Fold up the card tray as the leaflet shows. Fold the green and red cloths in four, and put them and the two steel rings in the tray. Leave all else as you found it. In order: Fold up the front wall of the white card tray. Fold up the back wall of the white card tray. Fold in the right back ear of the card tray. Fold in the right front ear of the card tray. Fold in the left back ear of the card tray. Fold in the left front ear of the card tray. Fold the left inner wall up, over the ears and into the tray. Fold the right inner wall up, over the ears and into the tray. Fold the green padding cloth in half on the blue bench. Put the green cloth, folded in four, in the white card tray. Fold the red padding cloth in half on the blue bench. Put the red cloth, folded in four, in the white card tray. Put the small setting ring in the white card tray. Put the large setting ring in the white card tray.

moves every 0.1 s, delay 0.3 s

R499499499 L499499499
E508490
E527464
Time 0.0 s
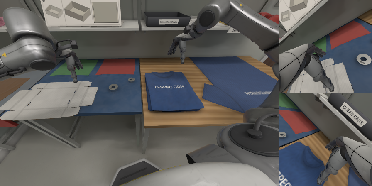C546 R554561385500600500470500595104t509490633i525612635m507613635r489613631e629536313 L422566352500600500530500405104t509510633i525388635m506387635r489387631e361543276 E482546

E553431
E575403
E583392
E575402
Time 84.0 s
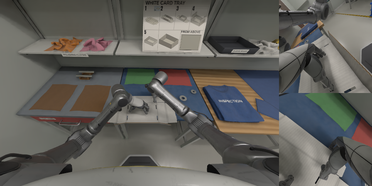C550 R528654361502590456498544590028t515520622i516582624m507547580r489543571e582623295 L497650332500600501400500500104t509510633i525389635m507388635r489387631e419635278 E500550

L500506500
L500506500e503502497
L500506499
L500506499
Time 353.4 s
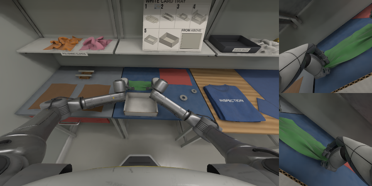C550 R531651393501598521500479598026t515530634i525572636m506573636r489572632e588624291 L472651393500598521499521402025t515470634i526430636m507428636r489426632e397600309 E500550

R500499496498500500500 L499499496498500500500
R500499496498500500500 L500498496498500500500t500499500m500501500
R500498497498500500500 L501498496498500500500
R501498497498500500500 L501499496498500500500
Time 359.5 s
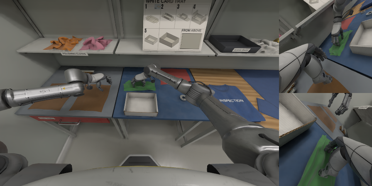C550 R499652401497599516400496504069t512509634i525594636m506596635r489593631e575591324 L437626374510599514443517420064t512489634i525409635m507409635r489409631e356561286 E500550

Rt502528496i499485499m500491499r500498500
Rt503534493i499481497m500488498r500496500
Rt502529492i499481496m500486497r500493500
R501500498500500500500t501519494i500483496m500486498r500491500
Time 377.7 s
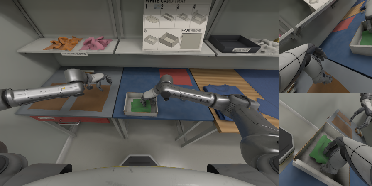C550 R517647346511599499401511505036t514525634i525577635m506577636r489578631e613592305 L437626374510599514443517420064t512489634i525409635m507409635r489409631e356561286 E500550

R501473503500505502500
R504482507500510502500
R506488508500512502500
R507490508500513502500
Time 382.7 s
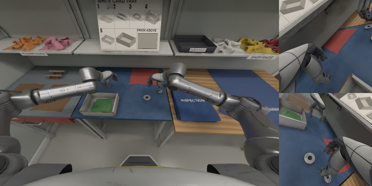C550 R527626370498600504430496571060t512513634i525589635m506589635r489590632e618592301 L449628385508598516458518411060t512487634i525411635m507411635r489411631e367574297 E500550

R508505520502513502500 L520503517501492500500
R507505520503512502500 L520504517501492500500e528512519
R507506520503512501500 L519507517501492500500e528512517
R508506521503513501500 L518509518501493500500e528512515
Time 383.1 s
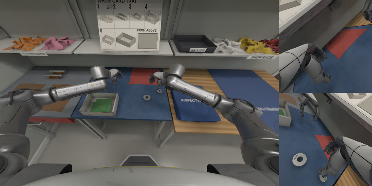C550 R530628379496600507444492583060t512513634i525589635m506589635r489590632e615596300 L458629393506598517469518407060t512487634i525411635m507411635r489411631e377581305 E500550

R508507522503513501500 L517510518501494500500
R508508523503513501500 L517510518502494501500
R508510525503513500500 L517510517502493500500
R507511527503512500500 L517510517501493500500
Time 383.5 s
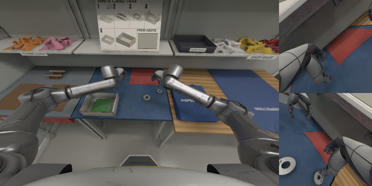C550 R534631388495599511461488591060t512513634i525589635m506589635r489590632e610601300 L466633401504598518480519404060t512487634i525411635m507411635r489411631e388587312 E500550

R507511528504512500500 L516510518501493500500
R508512527504513500500 L517510518501494500500
R508512527504513500500 L516511517501494500500
R507513526503512500500 L515513516502494500500
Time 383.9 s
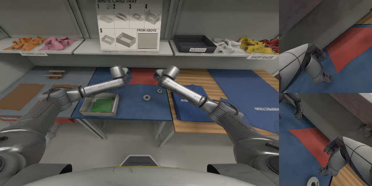C550 R537636400497599515478485596060t512513634i525589635m506589635r489590632e603605302 L474637409502598519489520403060t512487634i525411635m507411635r489411631e401591317 E500550

R505517524502508500500 L514515515
R503520520502505500500e482501508 L512516513501499500500e526502506
R501513511 L507510507
R500503503
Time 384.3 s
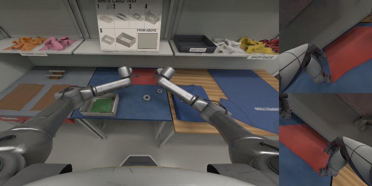C550 R540641410499598519494481598060t512513634i525589635m506589635r489590632e594608305 L480642416501598520497520402060t512487634i525411635m507411635r489411631e414595320 E500550

L499499498
hold
hold
hold
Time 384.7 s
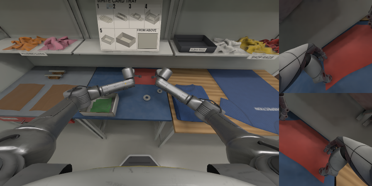C550 R542648417500598520501480598060t512513634i525589635m506589635r489590632e589608307 L484647420500598521499521402060t512487634i525411635m507411635r489411631e420595321 E500550

L500499500
R499499499 L500499500
hold
hold
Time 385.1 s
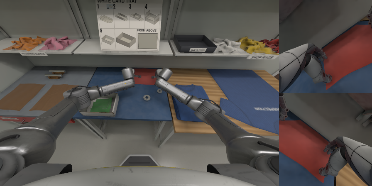C550 R542648417500598521501479598060t512513634i525589635m506589635r489590632e590608307 L484648420500598521499521402060t512487634i525411635m507411635r489411631e420595321 E500550

hold
R500504500 L499504499
R500508500 L499508499
R500508499 L500508499
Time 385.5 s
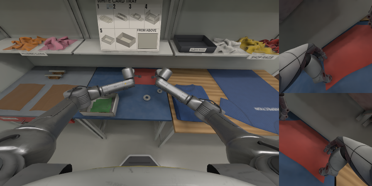C550 R542648418500598521501479598060t512513634i525589635m506589635r489590632e589608307 L484648421500598521499521402060t512487634i525411635m507411635r489411631e421595322 E500550

R499505499 L500505499
R499502499
L500502499t500501500
Rt500499500
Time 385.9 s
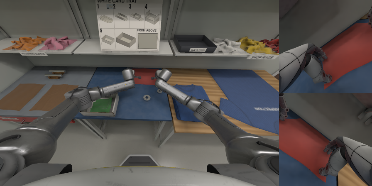C550 R542651418500598521501479598060t512513634i525589635m506589635r489590632e589609307 L484651421500598521499521402060t512487634i525411635m507411635r489411631e421597321 E500550

hold
R499502499 L499502498t500502500
R496502495t500499500 L497502494
R493502491 L493502490
R491501488 L491501487t499504501
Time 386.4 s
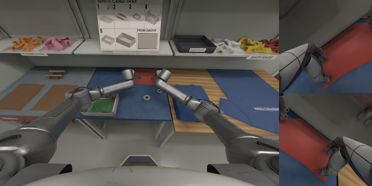C550 R542651418500598520501480598059t512513634i525589635m506589635r489590632e588609307 L484651421500598521499521402059t513486634i525411635m507411635r489411631e422597322 E500550

R491501488t499497500 L490501486
R491502488t499496500 L491502486t499505501
R491502488 L490502487
R492501488 L491502487t499505500
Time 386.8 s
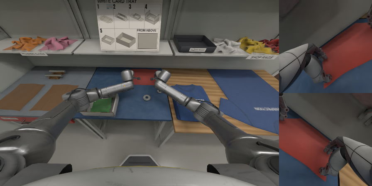C550 R540651415500598520501480598058t513515634i525589635m506589635r489590632e588611306 L482651418500598521499521402058t513485634i525411635m507411635r489411631e418598320 E500550

R491502488t499495501 L491503487t499506500
R492502489 L491503486e488501495
R491502488 L490503486
R491502488 L490503487t499506499
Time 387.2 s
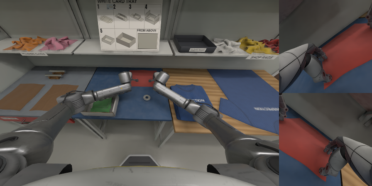C550 R536651411500598521501479598059t513514634i525589635m506589635r489590632e588613304 L478651413500598521499521402059t513486634i525411635m507411635r489411631e412599317 E500550

R491502488 L491503487
R492503489t499496500 L491503487
R492503489 L492502487
R495503492e499502499 L494502491
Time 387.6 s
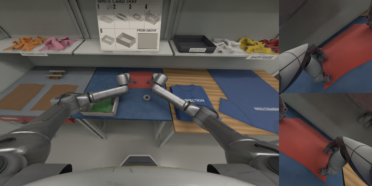C550 R533651407500598521501479598059t512513634i525589635m506589635r489590632e587615302 L475651408500598521499521402060t512487634i525411635m507411635r489411631e406600315 E500550

Rt499496499
R500503499 Lt499503500
hold
R500501499t499495500i500501500m500501500r500501500 L500501499t499503501i500499500m500499500r500499500
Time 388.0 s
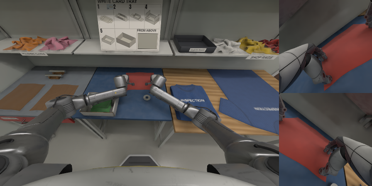C550 R530650403500598520500480598060t512513634i525589635m506589635r489590632e587616301 L472651403500598521499521402062t512489633i525411635m507411635r489411631e402601312 E500550

R500496501 L500496501500500500500
R500490504499500500500t499495500 L500491504499500500500
R501490510498500500500t500499500 L501491510498500500500t500500501
R501494515496500500500t500503500 L501494515496500500500t500497500
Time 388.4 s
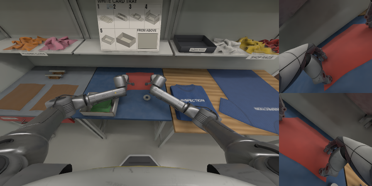C550 R530650403500598520501480598062t512511634i525589635m506590635r489590632e587616301 L471650403500598521499521402063t512490634i525411635m507410635r489410631e402600312 E500550

R502498518495500500500 L501498518495500500500
R502499518495500500500 L501499518495500500500t501497499
R502500518495500500500 L501500517495500500500e517488515
R502499517495500500500t500501500 L502499517495500500500e518487515
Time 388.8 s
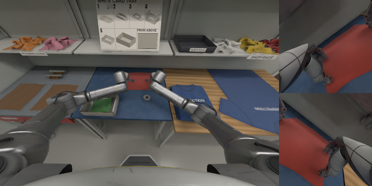C550 R530648408500599515501485599064t512510634i525590635m506590635r489590632e586613305 L472648408500599516499516401064t512490635i525410635m507410635r489410631e404597315 E500550

R501498517495500500500 L501499518495500500500
R501499517495500500500 L501500517495500500500
R502503516497500500500 L501502516497500500500
R501506514499500500500 L501505514
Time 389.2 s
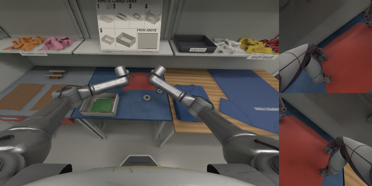C550 R531648415500600507500493600062t512511634i525590635m506590635r489590632e581607311 L472649416500600507499507400062t512488634i525410635m507410635r489410631e410592320 E500550

R500506508 L501506507500500500500
R500504502 L500505502
R500503498 L500504499
R500503498500500500500 L500503498
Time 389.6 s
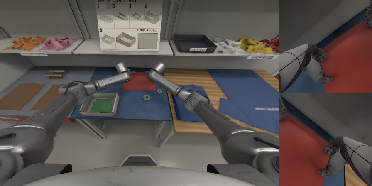C550 R531651422500600502500498600062t512511634i525590635m506590635r489591632e575602317 L473651422500600503499503400062t512488634i525410635m507410635r489410631e418590324 E500550

R500502499
L500501499
hold
Lt500501500
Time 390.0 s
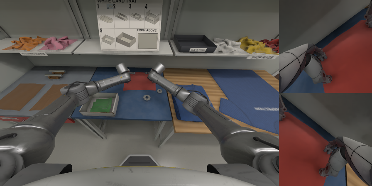C550 R531652423500600503500497600062t512511634i525590635m506590635r489591632e574602317 L473652423500600503499503400061t512488634i525410635m507410635r489410631e419590324 E500550

Rt500502500i500498500m500498500r500498500 Lt500498500i500502500m500502500r500502500
Rt501506500i500494500m500495500r500495500 Lt501495500i500506500m500505500r500505500
Rt501509500i500491500m500491500r500492500 Lt501491500i500509500m500509500r500509500
Rt502512500i500489500m500490500r500490500 Lt502488501i500511501m500510500r500510500
Rt502511500i500489500m500489500r500489500 Lt502489501i500511501m500511500r500511500
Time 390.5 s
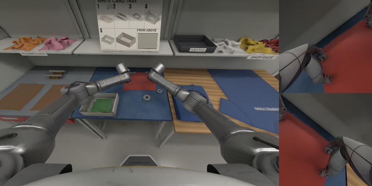C550 R531652423500600502500498600061t512511634i525589635m506589635r489590632e574602317 L473652423500600503499503400061t512488634i525411635m507411635r489411631e420590324 E500550

Rt502510500i500489500m500489500r500489500 Lt502490500i500511500m500511500r500511500
Rt501509500i500496500m500495500r500495500 Lt502489500i500506500m500505500r500505500
Rt501508500i500495500m500495500r500495500 L499502499t501494500i500505500m500505500r500505500
Rt500509498i499494499m500496499r500494500 Lt501496500i500502500m500503500
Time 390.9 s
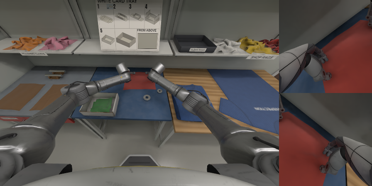C550 R531652423500600502500498600040t514522634i525577635m506579635r489579632e573602318 L473652423500600503499503400042t514480634i525422636m507421635r489421631e420590324 E500550

Rt501520494i498486496m500491497r500492500 Lm500501500r500503500
Rt502527490i498482494m500489496r500493500 Lt501487497i499508498m500503499r500505500
Rt501519493i499488496m500492498r500495500 Lt502478494i499513496m500505498r500506500
Rt499506498i500495499r500496500 Lt502478493i499513496m500506498
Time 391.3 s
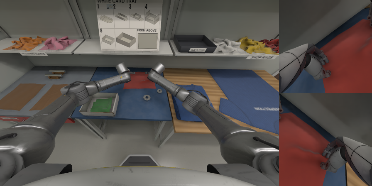C550 R531652423500600502500498600020t516533633i525568635m506570635r489570632e573602318 L473652423500600503499503400026t515473635i525430636m507430635r489429631e420590324 E500550

Rt498501500i500497500m500500501r500496500 Lt500490497i499506498r500504500
Rt498497502i500498501r500496500 Lt499500501i500501501r500503500
Rt498496502i500499501m500500502r500496500 Lt498504502i500499501m500499501r500503500
Rt498495503 Lt498506502
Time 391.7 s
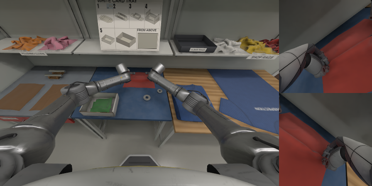C550 R531653422500600503500497600000t518546630i524560633m506561633r489563632e574602317 L473653423500600503499503400001t518455630i524441633m507435633r489435631e420590324 E500550

Rt499496502r500497500 Li500499501m500500501r500503500
Rt499496501 Lt499504501i500498501m500500501
Ri500500501m500499500r500498500 Lt499504501
Rt499497501
